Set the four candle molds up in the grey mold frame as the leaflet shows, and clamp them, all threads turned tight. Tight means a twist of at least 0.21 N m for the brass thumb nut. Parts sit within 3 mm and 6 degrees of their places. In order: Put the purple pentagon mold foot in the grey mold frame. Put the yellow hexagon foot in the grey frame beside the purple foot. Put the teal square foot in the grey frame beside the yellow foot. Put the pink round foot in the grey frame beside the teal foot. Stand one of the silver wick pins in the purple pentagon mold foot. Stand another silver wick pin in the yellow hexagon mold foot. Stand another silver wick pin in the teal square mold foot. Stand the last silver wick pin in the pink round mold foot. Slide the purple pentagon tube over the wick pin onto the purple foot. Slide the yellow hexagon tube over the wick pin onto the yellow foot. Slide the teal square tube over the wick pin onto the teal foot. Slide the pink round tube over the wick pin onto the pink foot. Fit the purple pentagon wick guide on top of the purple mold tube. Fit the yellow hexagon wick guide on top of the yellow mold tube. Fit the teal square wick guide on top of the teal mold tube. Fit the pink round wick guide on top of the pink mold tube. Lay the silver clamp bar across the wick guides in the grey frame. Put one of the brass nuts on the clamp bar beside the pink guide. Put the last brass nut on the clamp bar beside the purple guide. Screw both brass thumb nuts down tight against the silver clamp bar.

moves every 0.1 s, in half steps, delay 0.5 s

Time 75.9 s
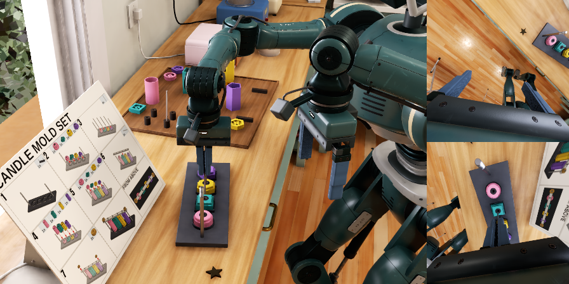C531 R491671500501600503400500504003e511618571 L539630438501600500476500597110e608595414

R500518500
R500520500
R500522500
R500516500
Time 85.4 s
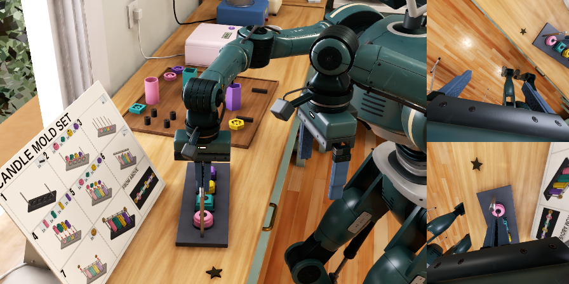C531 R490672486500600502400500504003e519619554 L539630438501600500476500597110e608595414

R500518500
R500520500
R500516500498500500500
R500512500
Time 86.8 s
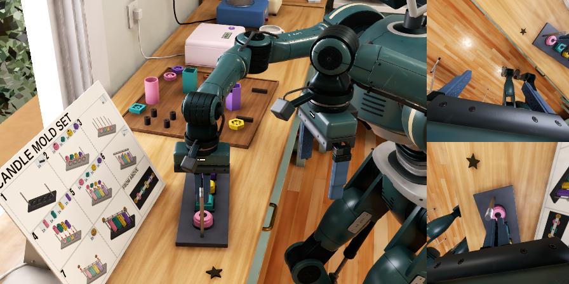C531 R490679486500600501400500504008e518623555 L539630438501600500476500597110e608595414

R500472500
R500442502
R501418515
R504412531500500498505
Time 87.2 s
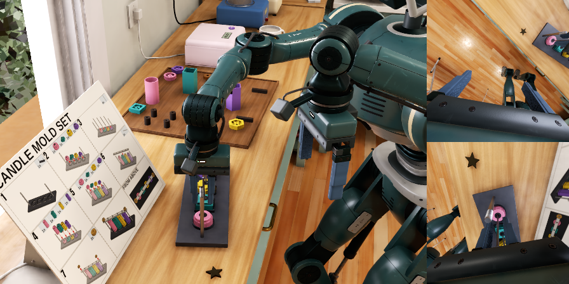C531 R491680486500600502400500504022e519623555 L539630438501600500476500597110e608595414

R508432561
R515460591500498500506
R516482613
R518494626500498500504
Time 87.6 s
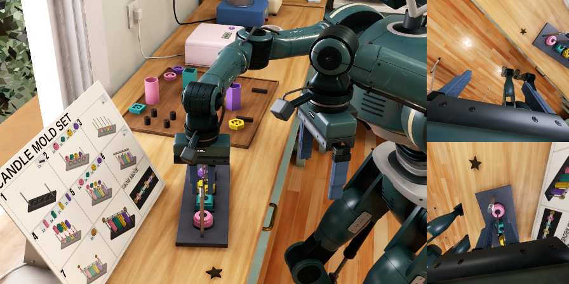C531 R491669487500600501400500504022e518617556 L539630438501600500476500597110e608595414

R519500630
R521500629500498498504
R519500628
R519500628500498498505
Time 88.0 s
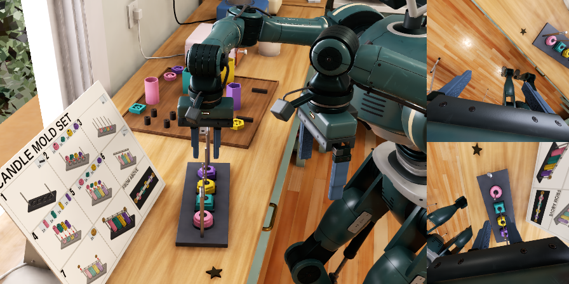C531 R493659505500600501400500503031e511611577 L539630438501600500476500597110e608595414

R519502630
R521502631500498498504
R521500631e555508621
R519500628502498498505
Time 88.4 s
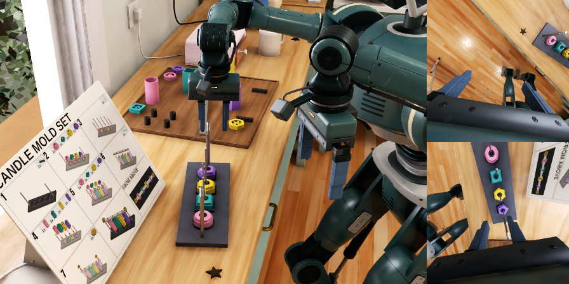C531 R497658533500600501400500502039e509612606 L539630438501600500476500597110e608595414

R519500628
R519502630500498498504
R519502630
R521500629500498500505
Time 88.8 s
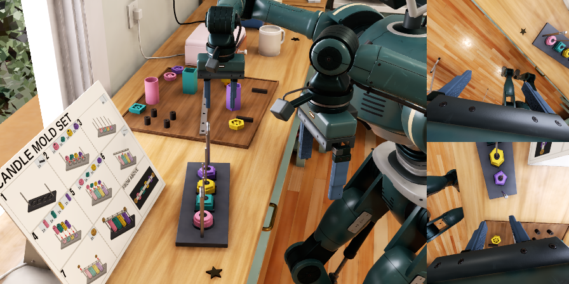C531 R501658561500600500400500501048e518614633 L539630438501600500476500597110e608595414

R519500628
R520502626502498498504
R517508611502496498500
R514520595
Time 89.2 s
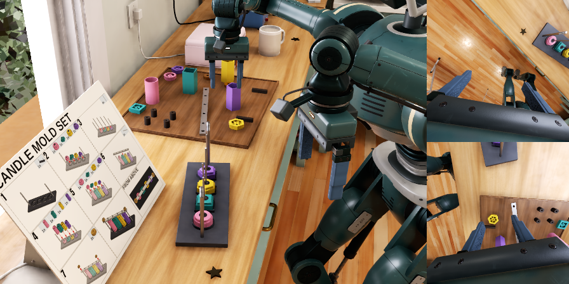C531 R505658588500600500400500500057e536619655 L539630438501600500476500597110e608595414

R510544571
R507564546
R504566523
R500552508
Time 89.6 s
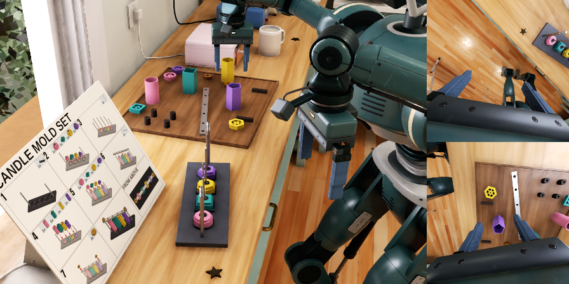C531 R509658614500600500400500498066e558625668 L539630438501600500476500597110e608595414

R500530502
hold
hold
hold
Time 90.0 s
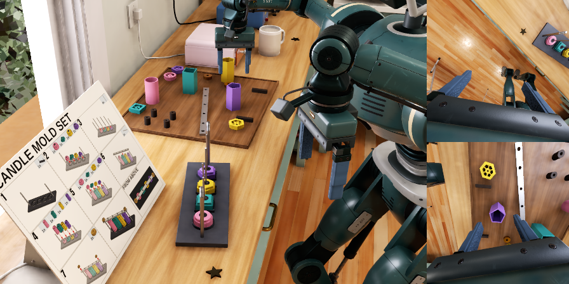C531 R511671626500600500400500497066e569627671 L539630438501600500476500597110e608595414

hold
R500526500498500500493
R500552500498502500489
R502560502e506508501 Le500500500
R500552500
R500530500
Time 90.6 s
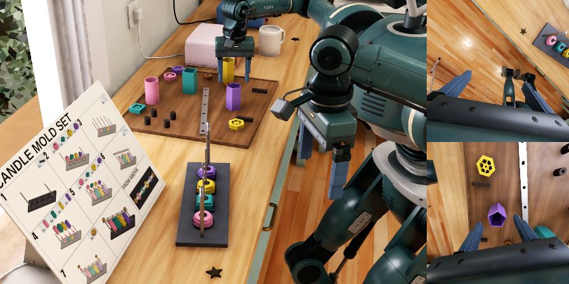C531 R511674626500600500400500497066e570627671 L539630438501600500476500597110e608595414

hold
R500500500
R500500500500500500475
hold
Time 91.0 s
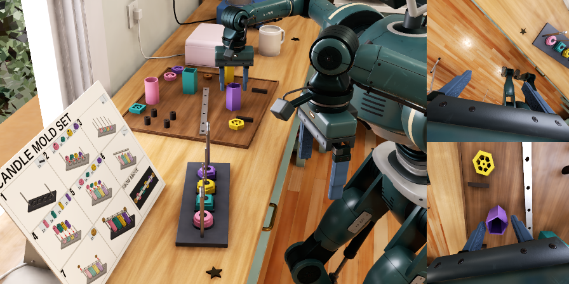C531 R511685626500600499400500498055e571628671 L539630438501600500476500597110e608595414

hold
hold
hold
hold
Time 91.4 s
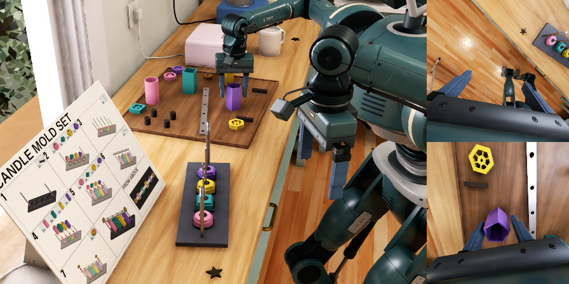C531 R511686626500600499400500498053e571628671 L539630438501600500476500597110e608595414

hold
hold
R496474487
R494450470
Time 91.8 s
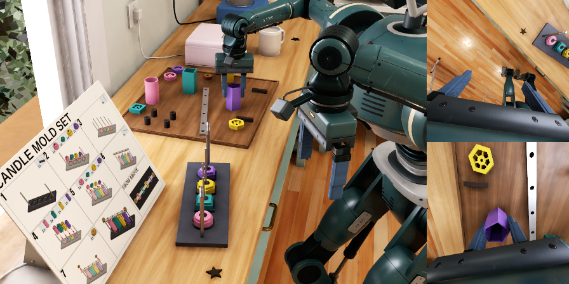C531 R511686626500600499400500498041e571628671 L539630438501600500476500597110e608595414

R487440434
R481442402500502500500
R476444385
R475448381500502500500
R475450381500502500500e389464433
R475450379500502500500e397460424
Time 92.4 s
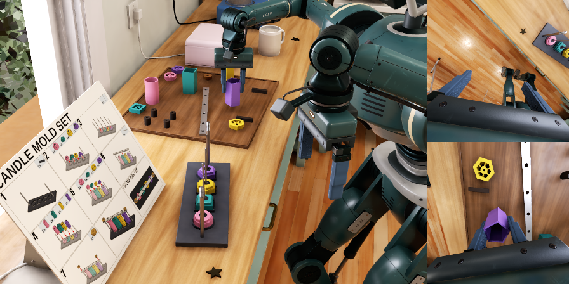C531 R510678619500600499400500498041e565627670 L539630438501600500476500597110e608595414

R475450379e405460414
R475452379498502500500e417460406
R475450381e427462398
R475452381500502502500e438464394
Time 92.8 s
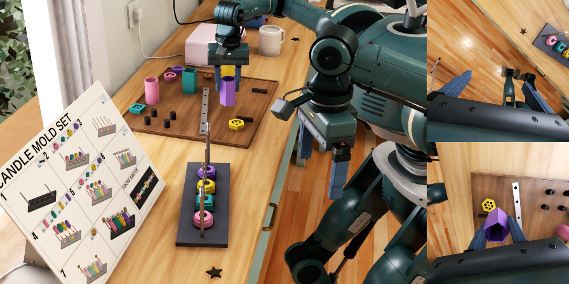C531 R505666593500600500400500500041e540622658 L539630438501600500476501597110e608595414

R475452379500502502500
R477452381
R477464389498502500500
R481482402498504500500
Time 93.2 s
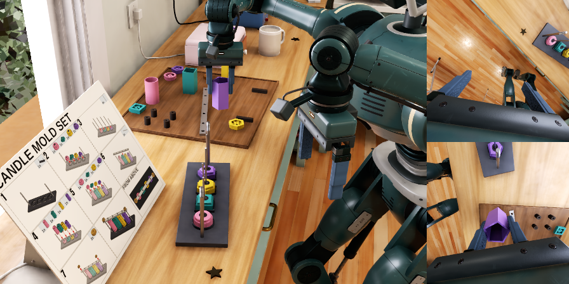C531 R499656567501600500400501501041e521613638 L539630438501600500476501597110e608595414

R485518430
R490554459500500502500
R493578484
R497588495
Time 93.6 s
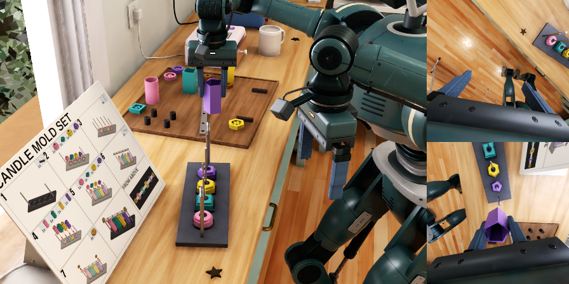C531 R494646542501600500400501503041e512606613 L539630438501600500476500597110e608595414

R498592500
R498590500
R500576502e497528505
R500556502
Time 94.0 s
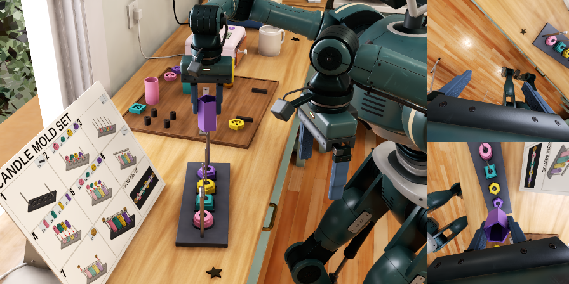C531 R492658531501600500400501504041e509610603 L539630438501600500476500597110e608595414

R500530500
hold
hold
hold
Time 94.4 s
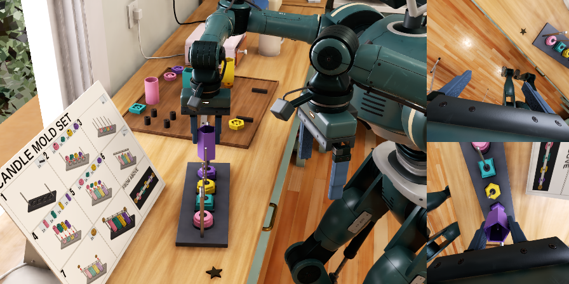C531 R492674531501600500400501504041e508618604 L539630438501600500476500597110e608595414

hold
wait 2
R502502502498502498500
R502506502
R500510500
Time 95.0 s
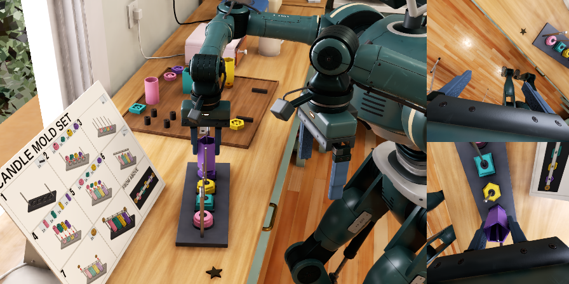C531 R492678531500600500400500504041e508619604 L539630438501600500476500597110e608595414

R500512500
R500512500
R500512500
R500510500
R500506500
hold
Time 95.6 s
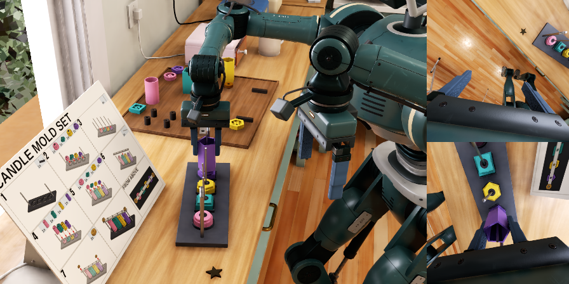C531 R492679531501600499400501505041e508621605 L539630438501600500476500597110e608595414

hold
hold
R500504500500500500513
hold
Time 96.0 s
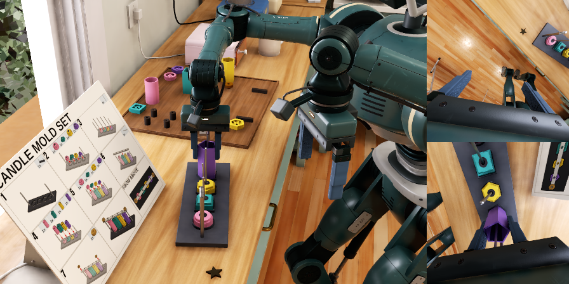C531 R492681531501600499400501505041e508621605 L539630438501600500476500597110e608595414

hold
hold
hold
hold
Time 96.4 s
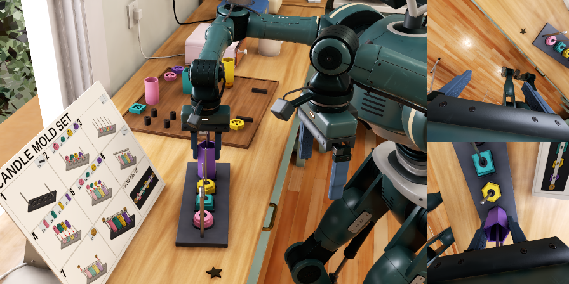C531 R492681531501600499400501505043e508621605 L539630438501600500476500597110e608595414

R500472502
R500444508
R504434529
R507440556
R509462587
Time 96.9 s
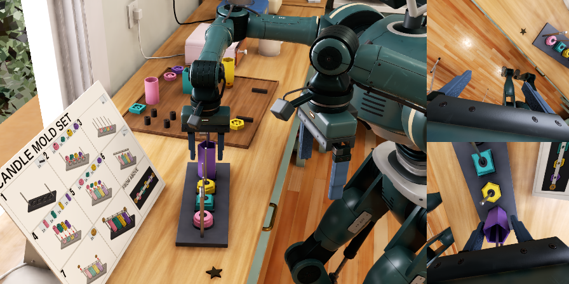C531 R492682531501600499400501505054e508622605 L539630438501600500476500597110e608595414

R513486611500502500503
R516500624500504500500
R515502627
R515502629502502498500
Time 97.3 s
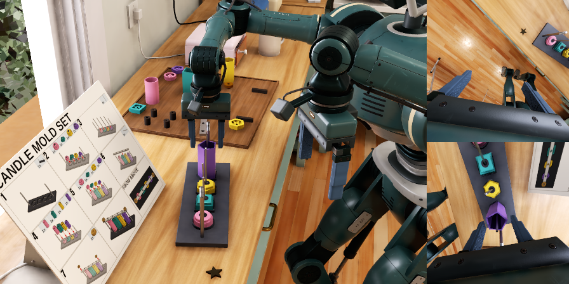C531 R493669538501600499400501505054e510616611 L539630438501600500476500597110e608595414

R515502629502502498500e576506601
R513502627500502500500
R515504627500504500500
R515504627502504498503
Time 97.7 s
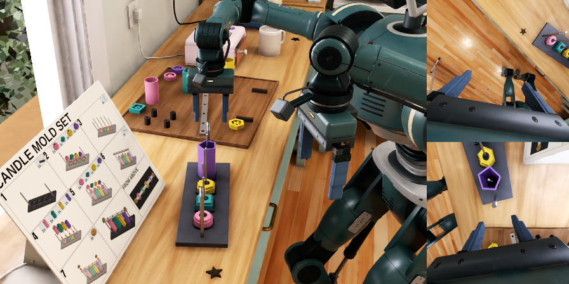C531 R495667560500600499400501507057e519617635 L539630438501600500476500597110e608595414

R515504627502502498500
R513502627
R515502629502502500500
R515502627502504500500
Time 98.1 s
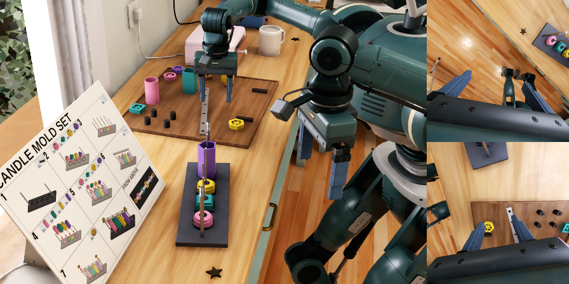C531 R498668587500600499400500508057e537621656 L539630438501600500476500597110e608595414

R515504627
R513504627500502500503
R513502627500502500500
R515502627502502500500e552516506 Le498500500
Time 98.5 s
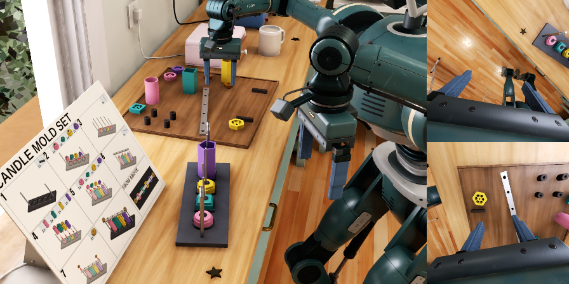C531 R502668615501600499400501510060e558625668 L539630438501600500476500597110e608595414

R514504623502502500500e538514504
R513506611502504500500e528510502
R512510594
R507518565
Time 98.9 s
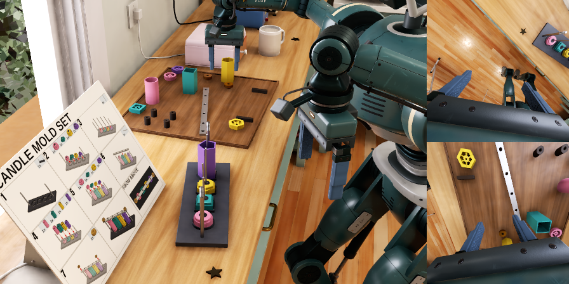C531 R505669643500600499401500512063e574628672 L539630438501600500476500597110e608595414

R504524540
R500518518
hold
hold
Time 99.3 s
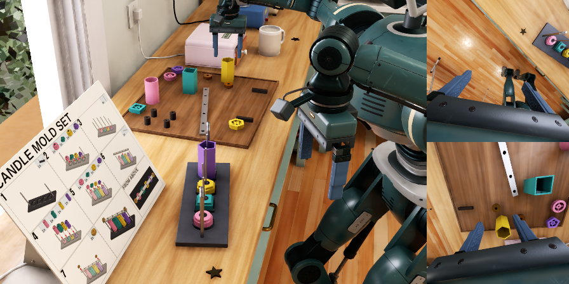C531 R508670671500600499401500514063e581631673 L539630438501600500476500597110e608595413

hold
hold
R495526503500500500495
R493552505500502500490
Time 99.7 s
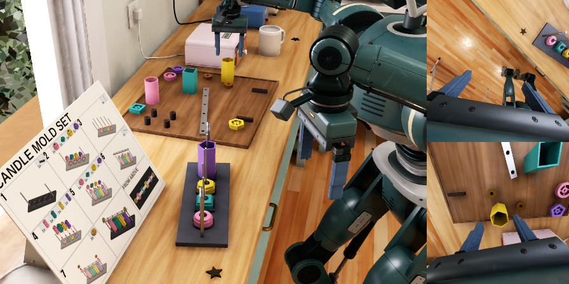C531 R509674676500600500401500514063e583631673 L539630438501600500476500597110e608595414

R495562503
R498554500
R500532500
hold
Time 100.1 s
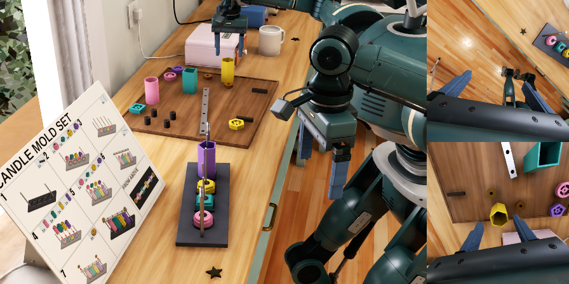C531 R508676676500600500401500514063e583631673 L539630438501600500476500597110e608595414

hold
R500500498500500500475
hold
R500500500
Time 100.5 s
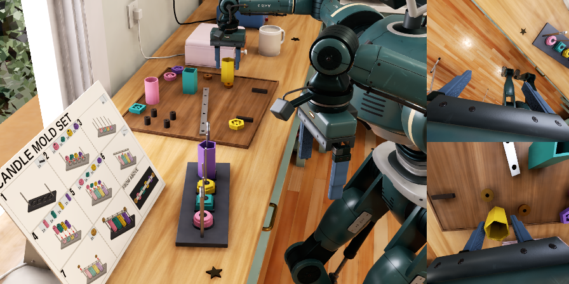C531 R508687677500600500401500515053e583630673 L539630438501600500476500597110e608595414

hold
hold
hold
hold
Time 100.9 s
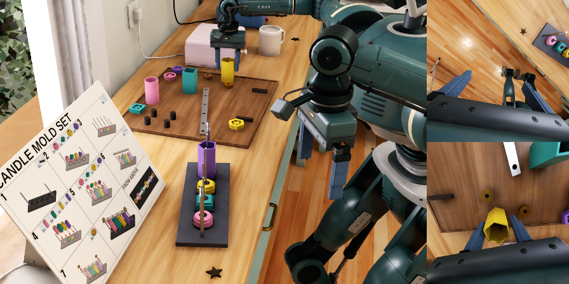C531 R508687676500600500401500515043e583630673 L539630438501600500476500597110e608595414

hold
R498476489e498506500
R498454471e496508499
R494450436500498500500
R491454404
R488462385500498500500
R487466379498498500500
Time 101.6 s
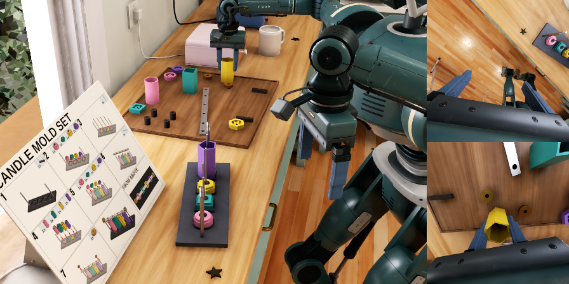C531 R508686676500600500401500515040e583630673 L539630438501600500476500597110e608595414

R488468375498498500500
R488470375498498500500
R486470375500496500500
R486470377
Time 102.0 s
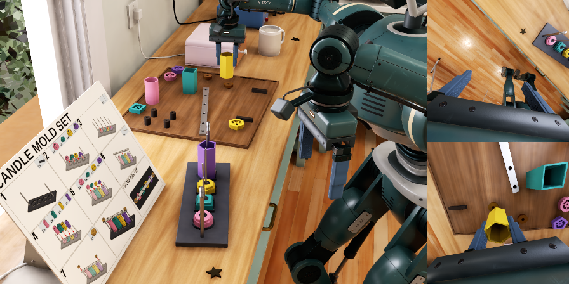C531 R506676660500600501401500514040e579630672 L539630438501600500476500597110e608595413

R486468375498498500500
R486468375498498500500e408472459
R488468377e406462449
R488468377500498500500
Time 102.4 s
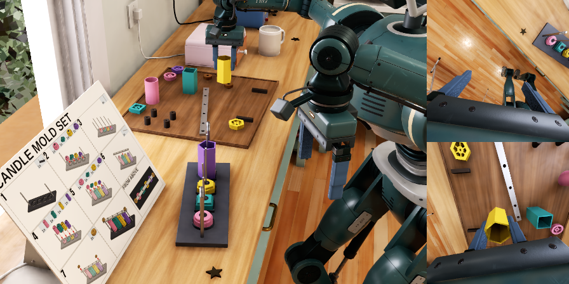C531 R504669634500600500401500512040e565627670 L539630438501600500476500597110e608595414

R488470377
R486470377498496500500
R486470377
R488468375e429466404
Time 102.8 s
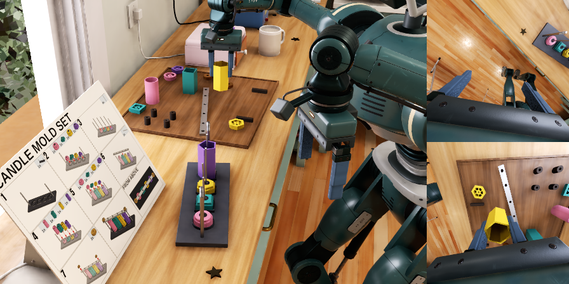C531 R500661603500600501401500510040e545621661 L539630438501600500476500597110e608595413

R488468375500498500500e439460396
R488468377500496500500
R488468377
R488468375498498502500
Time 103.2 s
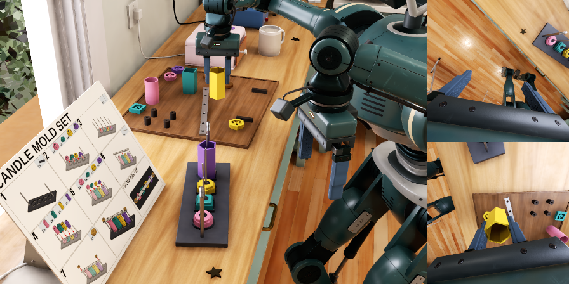C531 R498654576501600500400501508040e526614644 L539630438501600500476500597110e608595413

R488470377
R487474381500496502500
R488490398
R490512416
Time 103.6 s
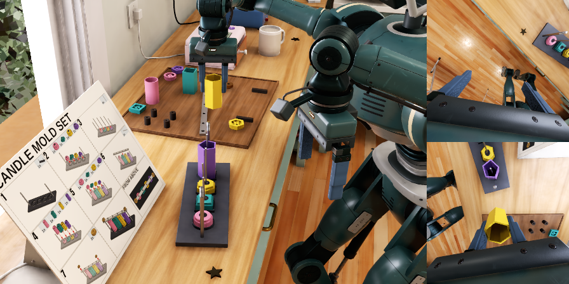C531 R495648549501600501400501507040e514606620 L539630438501600500476500597110e608595414

R493544445
R493570472
R494584489
R498588498
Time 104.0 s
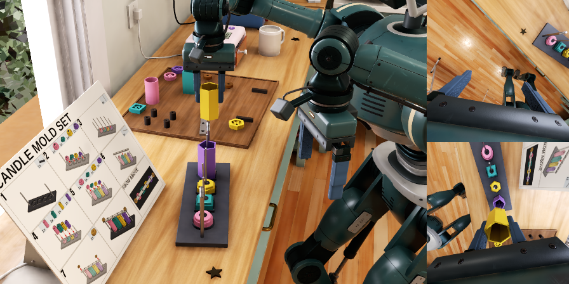C531 R493643526501600501400501505040e511602595 L539630438501600500476500597110e608595414

R500588502e492536511
R500584502
R500572500
R498554500
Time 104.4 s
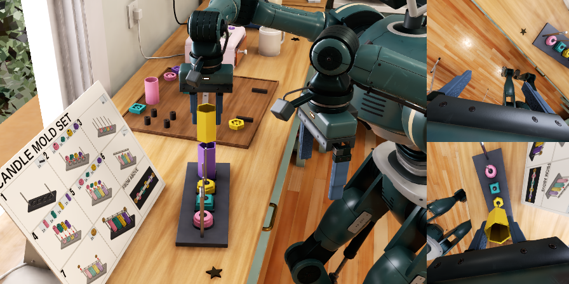C531 R492654516500600501400500505040e510608588 L539630438501600500476500597110e608595414

R500528500
hold
R500500500
hold
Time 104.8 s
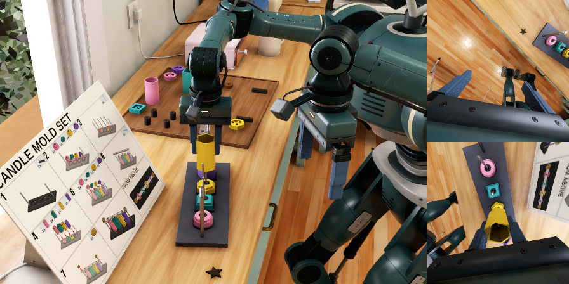C531 R492672516500600501400500505040e508616589 L539630438501600500476500597110e608595414

hold
hold
R500502502498498498500
R499504504
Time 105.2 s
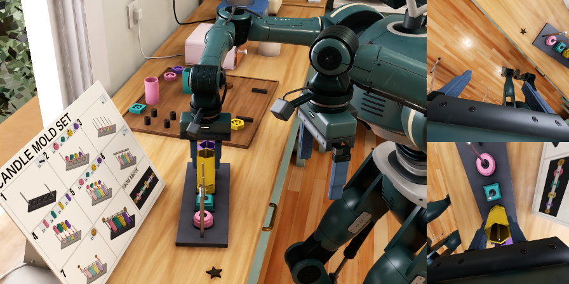C531 R492678516500600500400500505040e508618589 L539630438501600500476500597110e608595413

R498508502
R500510500
R500512500
R500512500
R500512500
R500510500
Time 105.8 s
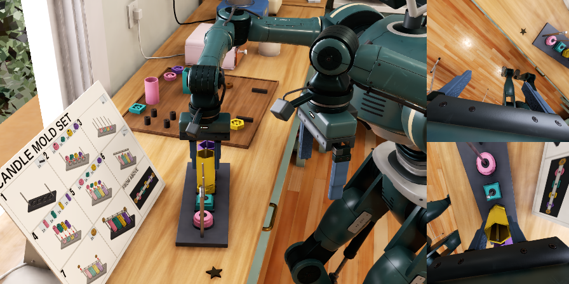C531 R492679516501600500400501504040e508619589 L539630438501600500476500597110e608595413

R500506500
hold
hold
hold
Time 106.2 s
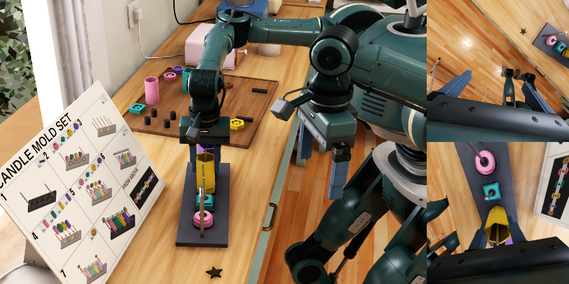C531 R492681516501600500400501504040e508620589 L539630438501600500476500597110e608595414

R500504500500498500513
hold
hold
hold
